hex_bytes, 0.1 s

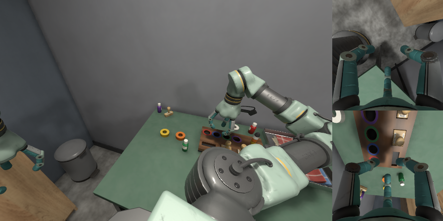R 251 403 446, -3 100 8, -72 3 -69, 44, tips 0 -30 147, 26 15 147, -26 15 146. L -424 351 198, -20 98 -4, -88 -17 44, 67, tips 0 41 146, 36 -21 147, -36 -21 146. Base. Head -60 34. Camera 533, 0 57 82, 100 0 0

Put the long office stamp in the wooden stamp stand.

70A8097FF80E7FF86AB12800800800800800800800800800800800800800800800873800800800800800800800800800800800800800800
